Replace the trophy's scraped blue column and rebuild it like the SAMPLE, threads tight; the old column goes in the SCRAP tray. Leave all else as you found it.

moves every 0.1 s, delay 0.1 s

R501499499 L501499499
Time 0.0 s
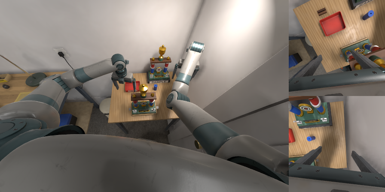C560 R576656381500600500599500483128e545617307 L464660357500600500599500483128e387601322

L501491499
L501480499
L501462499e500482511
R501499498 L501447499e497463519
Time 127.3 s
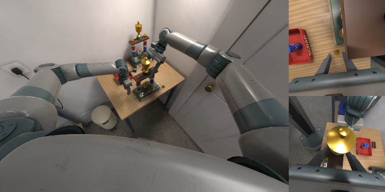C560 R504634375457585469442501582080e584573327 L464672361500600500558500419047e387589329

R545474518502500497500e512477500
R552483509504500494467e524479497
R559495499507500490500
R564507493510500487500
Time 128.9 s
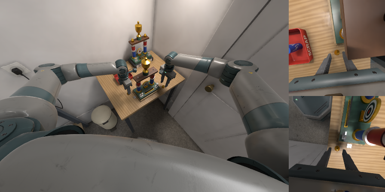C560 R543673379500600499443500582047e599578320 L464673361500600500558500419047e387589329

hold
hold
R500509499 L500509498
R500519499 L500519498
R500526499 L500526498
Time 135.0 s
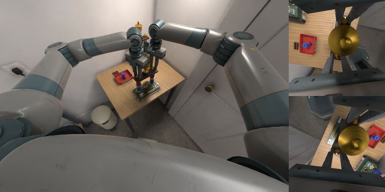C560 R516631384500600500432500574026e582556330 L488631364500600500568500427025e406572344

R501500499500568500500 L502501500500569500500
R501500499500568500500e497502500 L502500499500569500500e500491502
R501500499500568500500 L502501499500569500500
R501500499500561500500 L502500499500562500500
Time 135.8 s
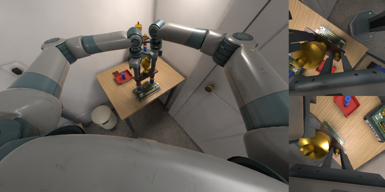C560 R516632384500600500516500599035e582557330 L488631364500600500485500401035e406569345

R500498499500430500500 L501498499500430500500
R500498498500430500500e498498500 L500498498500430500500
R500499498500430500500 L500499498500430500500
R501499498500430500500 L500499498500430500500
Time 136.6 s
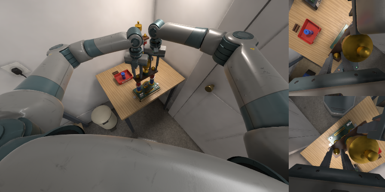C560 R516631383500600500400500510034e581556330 L488631364500600500600500491031e407575343

R500499498501539500500 L501499498500539500500
R500499498500562500500e498502500 L501499498500562500500
R500499498500569500500 L501499498500569500500
R500499498500570500500 L501499498500570500500
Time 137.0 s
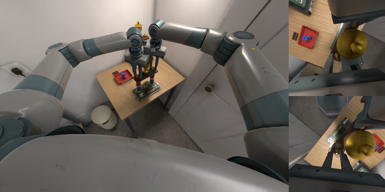C560 R516631383500600500412500547026e582556330 L488631364500600500589500453026e406574344

R500499498500570500500 L501499498500570500500
R500499498500570500500e498502500 L501499498500570500500
R500499498500570500500 L500499499500570500500
R500499499500570500500 L500499499500570500500e499489502
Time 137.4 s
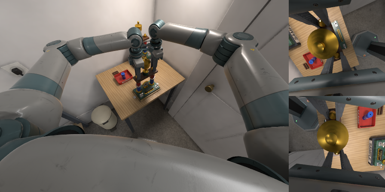C560 R516631383500600500474500597026e582556330 L488631364500600500526500403026e406571344

R500499499500563500500 L500499499500563500500
R500499499500525500500 L500499499500525500500
R500499499500481500510e496501501 L500499499500480500510
R500499499500447500508 L500499499500447500508
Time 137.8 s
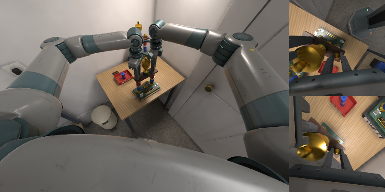C560 R516632384500600500529500596026e582557330 L488631364500600500471500404029e406568345

R500499499500433500500 L500499499500433500500
R501499498500430500500e497498501 L501499499500430500500
R501499498500430500500 L501499499500430500500
R501499498501430500500 L501499498500430500500e503508499
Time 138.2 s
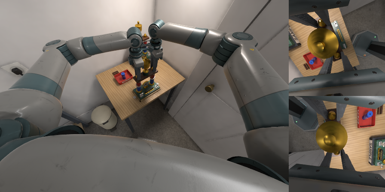C560 R516631383500600499456501590034e582556330 L488631364500600500544500410034e406571344

R501499499500430501500 L501499498500430500500
R501499499500430501500 L501499498500430501500
R501499499500430500500e498501500 L501500498500430501500
R501499498500454500466 L501499499500455500466
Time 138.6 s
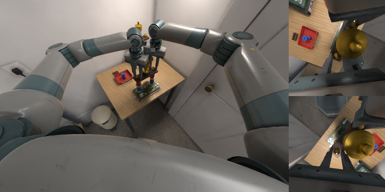C560 R516632384500600499402500519034e582556330 L488632364500600500598500481034e407575344

R501499499500498500500 L501498499500498500500
R500499498500539500500 L500498499500539500500
R500499498500562500500e498502500 L501499499500562500500
R500499498500569500500 L501499499500569500500
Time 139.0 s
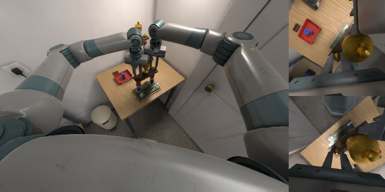C560 R516632383500600500407500537026e582556330 L488632364500600500593500463025e407575344

R500499498500570500500 L501499499500570500500
R500499498500570500500e498501500 L501498499500570500500e500489503
R500499499500570500500 L501499499500570500500
R500499499500570500500 L501499499500570500500
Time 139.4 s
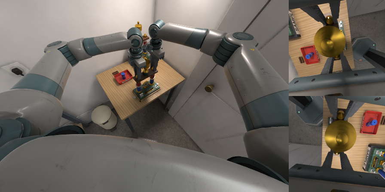C560 R516631384500600500464500593026e582556330 L488631364500600500536500407025e406571344

R500499499500570500500 L501498499500570500500
R500499499500563500500e498501500 L501498499500563500500
R500499499500525500500 L501498499500525500500
R500499499500480500510 L501498499500481500510
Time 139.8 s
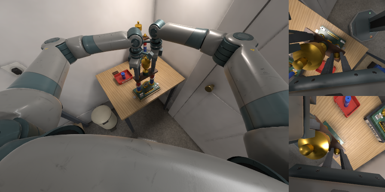C560 R516631384500600500530500595026e582557330 L488631364500600500470500405025e406569345

R500499499500447500508 L501498499500447500508e502504500
R500499499500433500500 L501498499500433500500
R501499498500430500500e496500501 L501498499500430500500
R501499498501430500500 L501498499500430500500
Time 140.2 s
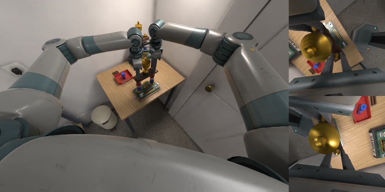C560 R516631384500600499476501597034e582556330 L488631364500600500524500403025e406570345

R501498498501430500500 L501498499500430500500
R501499499500430500500e499499499 L500500498500430500500
R501499499500430500500 L500500499500430500500
R501499499500430500500 L500500499500430500500
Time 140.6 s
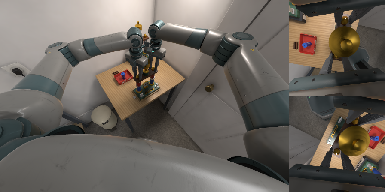C560 R516632384500600500408500539034e581556330 L488632364500600500592500461033e407574344

R501499498500454500466 L501499498500454500466
R501499498500497500500e497500501 L501499498500497500500
R501499499500537501500e498500501 L501499498500537500500
R501499499500560500500 L501499498500560500500e500490503
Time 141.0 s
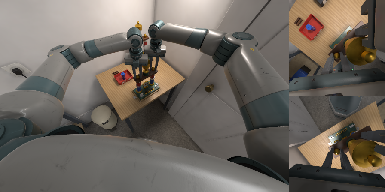C560 R516632383500600500402500518026e582556330 L488631364500600500598500482025e407575344

R501499499500567500500 L501499498500567500500
R501499499501568500500 L501499498500569500500
R501499499501568500500 L500499498500568500500
R501499499500568500500e498503500 L500499498500568500500
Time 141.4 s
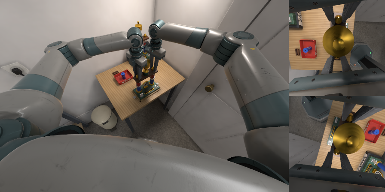C560 R516632383500600500443500582026e582556330 L488631364500600500556500417025e406572344

R501499499500569500500 L500499499500568500500
R501499499500569500500 L500499499500569500500
R501499499500557499500e497501500 L500499499500557500500
R501499499500535499500 L500499499500535500500
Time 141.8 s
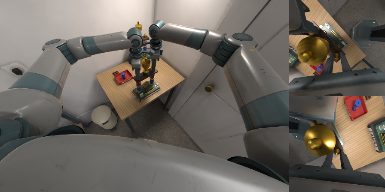C560 R516632384500600500510500599026e582557330 L488632364500600500490500400025e406570345

hold
R501499498500504500500
hold
hold
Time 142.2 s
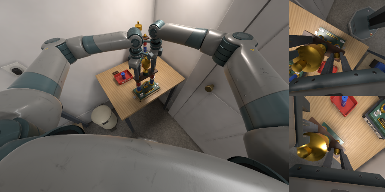C560 R516632384500600500531500595026e582556330 L488631364500600500470500405025e406569345

R501499498500478500500 L500499499500478500500e500501500
R501499498500455500510 L500499499500455500510
R501499498500438500508 L500499499500438500508
R501499498500433500500e498499500 L501499499500432500500
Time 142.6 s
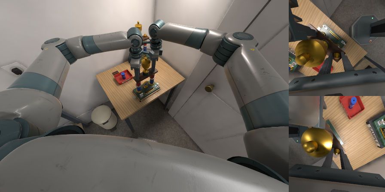C560 R516632383500600500501500600036e582556330 L488631364500600500499500400034e406569345

R500499499500432500500 L501499499500432500500
R500498499500431500500 L501499498500432500500
R500499499500431500500 L501499498500432500500e502509499
R501499499500432501500e499501500 L501499499500432500500
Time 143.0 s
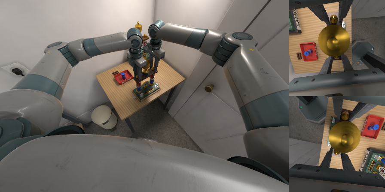C560 R516632383501600499422501563034e581556330 L488632364500600500578500437033e406573344

R501499499500432501500 L501499499500432500500
R501499498500439501466 L501499499500439500466
R501499498500477500500e497499501 L501499498500476500500
R501499498501520500500 L501499498500520500500
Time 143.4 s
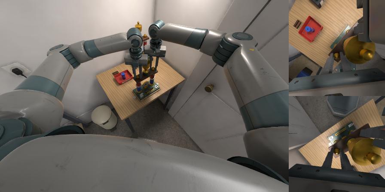C560 R516632384500600499400500503026e582557330 L488632364500600500600500497025e407576343

R500499498501554500500 L501499498500554500500e501491503
R500499498500566500500 L501499498500567500500
R500499498500570500500 L501499498500570500500
R500499498500570500500e496502501 L501499498500570500500
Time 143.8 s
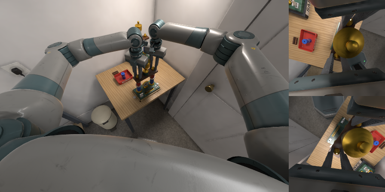C560 R516631383500600500423500564026e582556330 L488631364500600500577500436025e406572344

R500499498500570500500 L500499498500570500500
R500499498500570500500 L500499499500570500500
R500499498500570500500e498502500 L500499499500570500500
R500499498500570500500 L500499499500570500500
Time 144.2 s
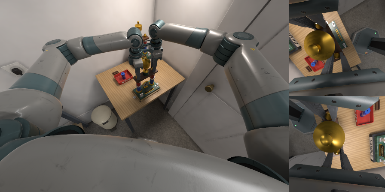C560 R516632383500600500494500600026e582556330 L488631364500600500506500400025e406570344

R500499498500546500500 L500499499500545500500
R500499499500502500500 L500499499500502500500
R500499499500461500510 L500499499500461500510e501502500
R500499499500438500508 L500499499500439500508
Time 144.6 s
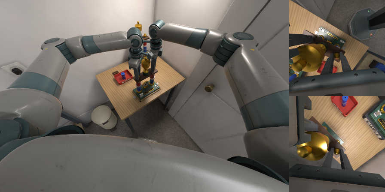C560 R516632384500600500515500599036e582557330 L488631364500600500485500401034e406569345

R501499499500432500500e498499500 L500499499500431500500
R501499498500430500500 L501499499500430500500
R501499498500430500500 L501499499500430500500
R501499498500430500500e498500500 L501499498500430500500
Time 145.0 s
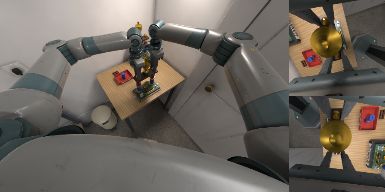C560 R516632383500600499439501579034e582556330 L488632364500600500561500421033e406572344

R501499499500430500500 L501499498500430500500
R501499499500430500500 L501499499500430500500
R501499499500437501466e499500500 L501500499500437500466
R501499499500476501500 L501499499500475500500
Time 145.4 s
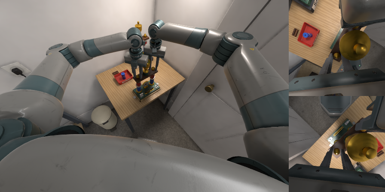C560 R516632383501600499402501519031e581556330 L488632364500600500598500481031e407575344

R501499499501520500500 L501499499500520500500
R501499499501553500500e498501500 L501499499500554500500e500490503
R501499499500566500500 L501499499500567500500
R501499499500570500500 L501499499500569500500
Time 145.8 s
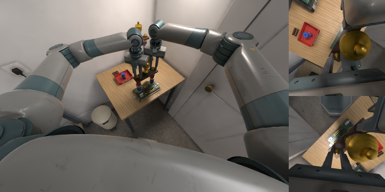C560 R516632384500600500407500537026e582556330 L488632364500600500593500462025e407575344

R501499499500570500500e498502500 L501499499500570500500
R501499499500570500500 L501499499500570500500
R501499499500570500500 L501499499500570500500
R501499499500570500500e498503500 L500499499500570500500
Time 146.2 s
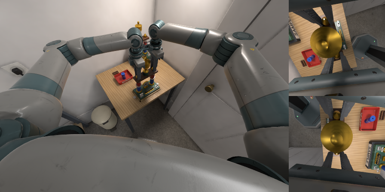C560 R516632384500600500464500593026e582556330 L488632364500600500536500407025e406571344

R501499499500570500500 L500499499500570500500
L500499499500546500500
R501499498500502500500 L501499499500502500500
R501499498500461500510e497498501 L501499499500461500510e501504500
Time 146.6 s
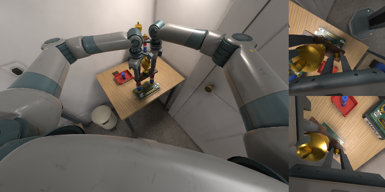C560 R516632384500600500532500595026e582557330 L488632364500600500468500405025e406569345

R501499498500438500508 L501499499500438500508
R501499498500432500500 L501499499500431500500
R500499498500430500500 L501499498500430500500
R500499499500430500500e497499501 L501499498500430500500e503508499
